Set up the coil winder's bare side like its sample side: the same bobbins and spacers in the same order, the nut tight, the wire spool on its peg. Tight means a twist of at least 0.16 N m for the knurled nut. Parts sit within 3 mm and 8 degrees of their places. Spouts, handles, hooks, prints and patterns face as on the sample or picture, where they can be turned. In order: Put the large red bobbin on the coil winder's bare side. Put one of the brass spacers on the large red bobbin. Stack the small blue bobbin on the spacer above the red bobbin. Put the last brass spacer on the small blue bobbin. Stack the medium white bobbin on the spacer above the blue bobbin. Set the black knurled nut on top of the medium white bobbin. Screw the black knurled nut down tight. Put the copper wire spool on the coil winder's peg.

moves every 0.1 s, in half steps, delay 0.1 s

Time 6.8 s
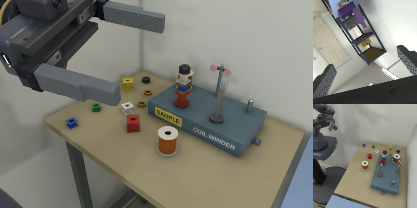C533 R498519308595510469532474591110e425454268

hold
R500502500
R502508498501502504500
R503518496504508511500
R501528494507512518500
R501540494509516524500
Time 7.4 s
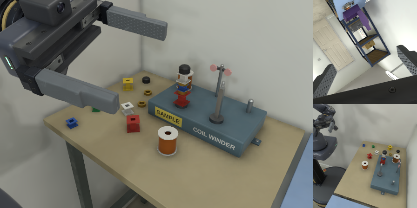C533 R499523307592517465538474589110e425454270

R497552493512520529500
R494562499518524534500
R489570506523526539500
R483572515529528540500
R476576526534532544500
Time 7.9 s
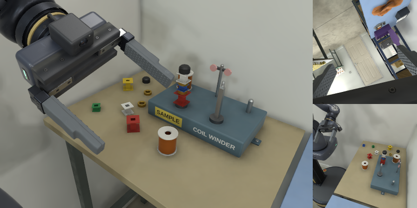C533 R496541308571553453566476572110e427453279

R476574540540532545500
R478568557545534542500
R481558572550534537500
R489548585552536533500
R501536594555536530500
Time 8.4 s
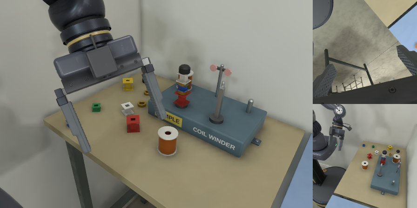C533 R491558325530590469591482536110e434453290

R516524601556538526500
R528510602555538519500
R541500600554536515500
R551490590553536513500
R560482577547534508500
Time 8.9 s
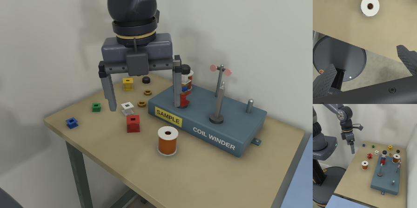C533 R502560354509598516599492491110e444454298

R561480563540530504500
R559478551534526503500
R551480539528522502500
R542482527522518500500
R529488516515512499500
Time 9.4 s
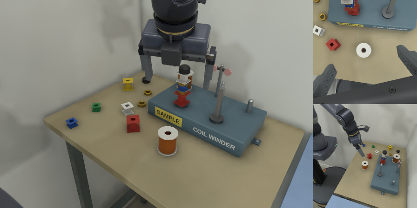C533 R517555365513591540595500469110e450456300

R517492507508506500500
hold
hold
R498500500
hold
R496502501500500500460
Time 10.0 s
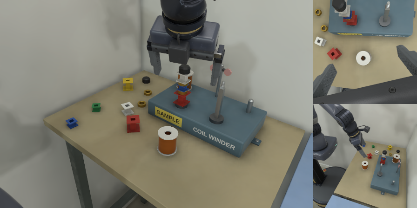C533 R518554366514590541594500467110e451456301

R489506506500498500460
R477512514500496500460
R467524520500492500464
R456538526500488498500
R447552532500482498500
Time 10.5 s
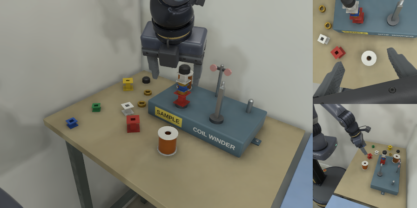C533 R511560371512590542596500473070e451456303

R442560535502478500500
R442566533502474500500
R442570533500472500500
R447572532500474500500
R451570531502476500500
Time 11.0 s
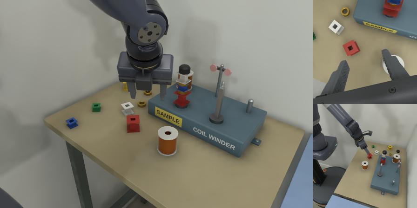C533 R494581381501590544600499498061e457461315

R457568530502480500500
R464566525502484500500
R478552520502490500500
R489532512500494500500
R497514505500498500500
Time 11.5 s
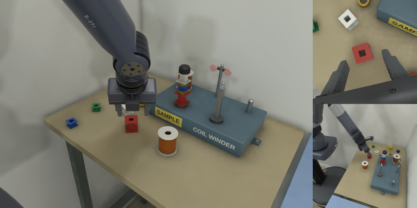C533 R487595387496590544600499510061e463469328

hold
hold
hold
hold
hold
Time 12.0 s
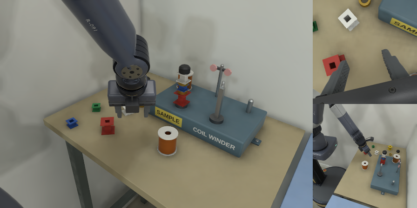C533 R487595387496590544600499509061e463469328

hold
R500498498
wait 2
R489494496
R475490493
R459490490500498500500
R446496487500494500500
R439500488502494500500
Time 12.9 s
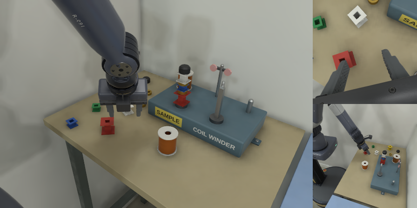C533 R477594385495590544599499512061e458466326

R441506488502496500500
R460516496
R478526506
R489532512
R495532513
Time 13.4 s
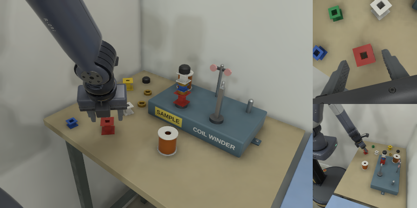C533 R469599386495589545599499513061e456468331

R498526510
R500518508
R501510504
hold
hold
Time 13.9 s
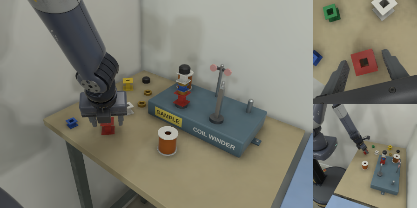C533 R469604388495589544599499513061e457472336

hold
R498498498500498500473
hold
hold
hold
hold
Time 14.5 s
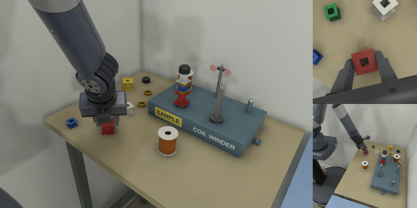C533 R469604388494589544599499514036e457472336

hold
hold
R500500498500500500497
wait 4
R502484498500500500496
R504468499
R511450496500502500500
R521438496500506500500
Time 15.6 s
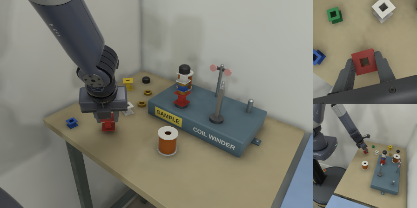C533 R470597388495589544599499513036e455468331

R536428495500512500500
R550422494500518500500
R563420492498524500500
R573424492498528500500
R581432492500532500500
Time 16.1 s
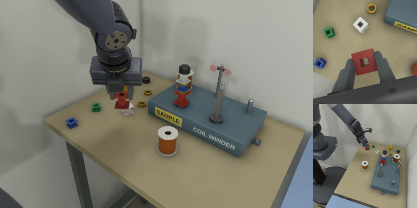C533 R487574386504589545600500492036e451459315

R587438491500534500500
R594442490500536500500
R596450491500536500500
R597456493500534498500
R601462494498534498500
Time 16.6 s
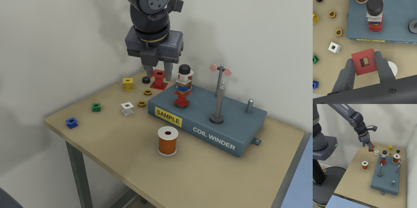C533 R513560384518589541592500460036e453458310

R603472494498532500500
R607480497500530500500
R602488502500526498500
R595496505500522498500
R574506509500514498500
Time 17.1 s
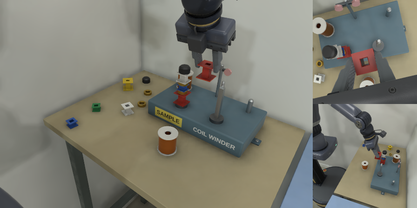C533 R538556384527590535580500440036e465464315

R551508510
R525506505500502500500
hold
hold
hold
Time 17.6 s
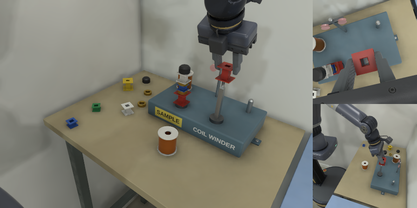C533 R545558385528589535578500438036e469467318

R498498500
hold
R498498500
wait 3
R498508500
R496516499
R496520497
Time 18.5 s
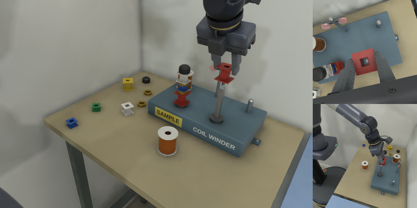C533 R545560386528589535578500438036e470467318

R500518498
R500518498
R498520498
R498522498
R500528498
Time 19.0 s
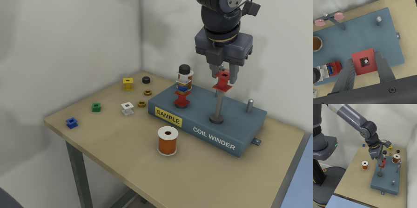C533 R545565385528589535578500438036e471469319

R500542500
R498556500
R498560498
R498560498
R500550498500498500500
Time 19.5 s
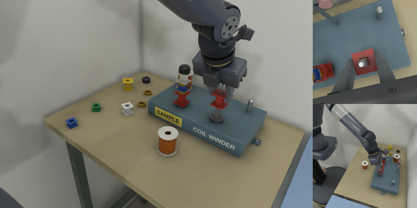C533 R545582385528589535578500438036e477474324

R500536500
R498524498
R498516500
R498508498
hold
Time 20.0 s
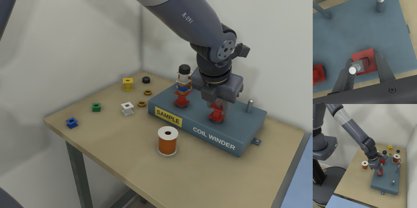C533 R545587385528589535579500438036e479477326

hold
hold
hold
R498498500500500500517
hold
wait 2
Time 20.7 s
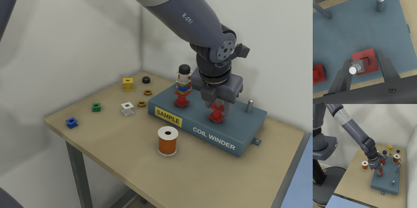C533 R545587385528589535579500438053e479477326

hold
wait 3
R495496493
R487490483
R475482471
R461474460
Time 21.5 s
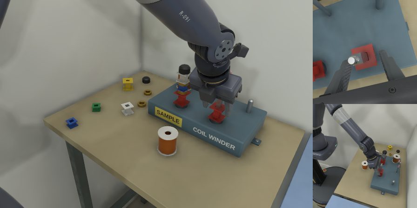C533 R542585382528589535579500438053e477474324

R444466452
R428458451500502500500
R416456463500504500500
R410460482
R409468506500502500500
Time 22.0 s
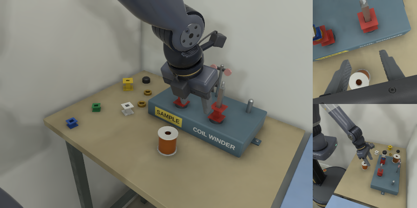C533 R519574373529589535577499437053e460462313

R412478529500504500500
R419486549498504500500
R426494565498504500500
R434504572500504502500
R439512579502504502500
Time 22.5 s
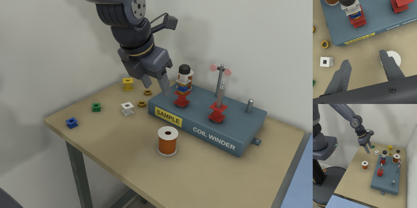C533 R500572387530589533575499434053e450460317

R449522580500504500500
R455532583500504500500
R465544581502504500500
R474558578502504500500
R486568569
